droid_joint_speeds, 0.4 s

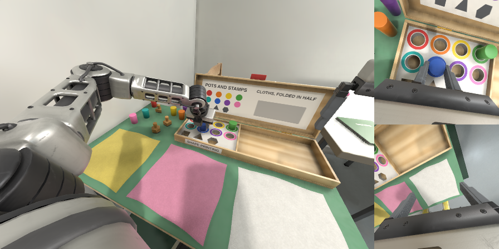R joints 123 27 -101 85 -61 97 -123, 452 -112 249, 0 0 -100, 0 -100 0, 110. L joints 100 54 -109 105 -116 66 71, 539 271 57, 49 10 -87, 21 -98 0, 37. Torso joints 234. Base. Head 36 36. Camera 111 51 403, 65 48 -59, 59 -81 0

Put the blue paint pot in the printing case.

[0.00, 0.00, 0.00, -0.01, 0.00, 0.01, 0.00, 0.00, 0.07, -0.02, -0.10, 0.00, 0.02, -0.05, 0.03, 0.71, -0.004, 0.000, 0.000, 0.000, 0.00, 0.00]
